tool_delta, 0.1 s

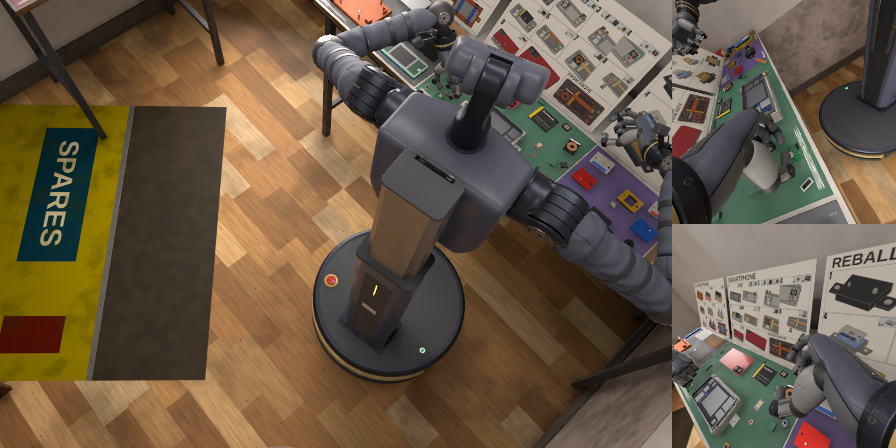R 728 1206 804, -67 61 42, 53 0 85, 26, tips 16 18 106, 16 76 108, 6 44 75, -10 40 66, -21 39 59. L 359 1342 1001, -11 99 -10, -67 0 74, 5, tips 18 -33 106, 18 -62 108, 6 -44 74, -10 -40 66, -21 -39 60. Base. Camera 2164, 3 92 40, 100 -4 0

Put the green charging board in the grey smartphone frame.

R499500500500500500501t500500500m500500500r500500500l500500500 L499501504499500501500t500500500i500500500r500500500l500501500 B500500500
